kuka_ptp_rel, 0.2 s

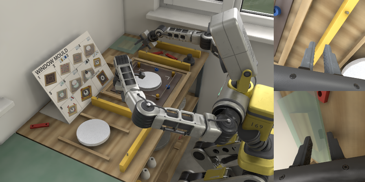R joints 89 40 -93 42 -89 40 92, 732 -409 814, 74 1 -67, -67 -1 -74, 31. L joints 106 28 -94 75 -76 95 -116, 521 138 882, 1 -5 -100, -28 96 -5, 18. Torso joints 218. Base. Camera -17 1005 1773, 37 -67 -64, -89 -46 -2

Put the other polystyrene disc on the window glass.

R: PTP_REL {A1 -0.80, A2 -1.46, A3 0.71, A4 -2.79, A5 1.10, A6 -0.30, A7 -2.09}
L: PTP_REL {A1 0.03, A2 0.03, A3 0.01, A4 0.09, A5 0.00, A6 0.00, A7 0.06}
